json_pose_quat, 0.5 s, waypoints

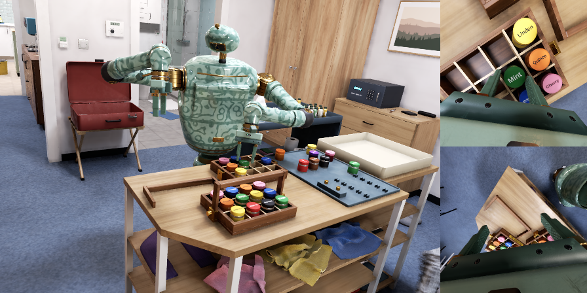R 471 -331 273, 20 1 -98, -93 31 -19, 110. L 468 41 75, 26 -13 -96, -44 -90 0, 52. Base. Camera 1723 -439 617, -90 26 -35, 24 97 10
{"right": {"position": [0.471, -0.331, 0.273], "rotation": [0.083, -0.585, 0.805, -0.055], "gripper": 0.110}, "left": {"position": [0.468, 0.041, 0.075], "rotation": [0.034, 0.963, -0.225, 0.144], "gripper": 0.052}, "base": [0.000, 0.000, 0.000]}

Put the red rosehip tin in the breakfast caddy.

{"left": {"position": [0.461, 0.141, 0.109], "rotation": [0.045, 0.888, -0.449, 0.087], "gripper": 0.059}}
